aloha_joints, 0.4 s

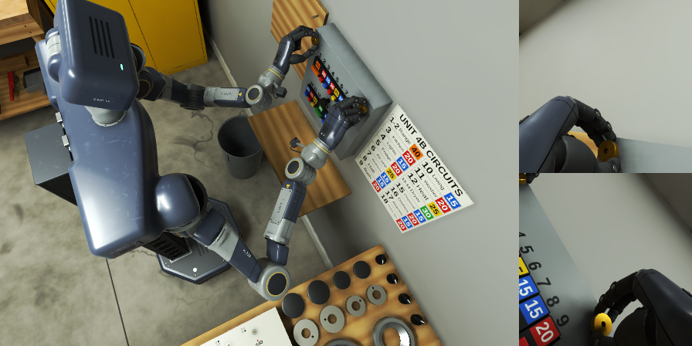R joints 56 56 -84 104 -77 -29 90, 617 -154 1332, 100 -3 0, 2 50 87, 18, tips 15 30 124, 24 63 125, 5 63 125, -10 41 59, -21 40 54. L joints 14 38 -53 95 -78 -62 118, 625 113 1333, 100 -3 -1, -2 -61 -79, 18, tips 16 -32 124, 24 -63 125, 6 -66 125, -9 -40 59, -21 -40 54. Torso joints 717. Base. Camera 141 -443 1989, 20 34 -92, 90 -44 3
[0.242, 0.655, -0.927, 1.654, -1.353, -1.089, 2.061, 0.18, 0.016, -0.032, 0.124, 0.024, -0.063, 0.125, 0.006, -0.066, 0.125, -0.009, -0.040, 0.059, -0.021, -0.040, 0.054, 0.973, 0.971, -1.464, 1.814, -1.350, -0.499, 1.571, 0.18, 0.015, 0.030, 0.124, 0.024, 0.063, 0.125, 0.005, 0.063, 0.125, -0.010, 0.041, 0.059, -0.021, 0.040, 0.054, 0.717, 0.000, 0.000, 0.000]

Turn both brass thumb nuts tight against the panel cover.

[0.710, 0.698, -1.185, 1.741, -1.530, -0.469, 1.694, 0.03, 0.018, -0.054, 0.115, 0.022, -0.051, 0.121, 0.005, -0.054, 0.120, -0.010, -0.041, 0.057, -0.021, -0.040, 0.052, 0.581, 0.706, -1.213, 1.729, -1.369, -0.993, 1.950, 0.03, 0.018, 0.050, 0.118, 0.022, 0.050, 0.121, 0.006, 0.052, 0.121, -0.010, 0.042, 0.056, -0.021, 0.041, 0.052, 0.717, 0.000, 0.000, 0.000]
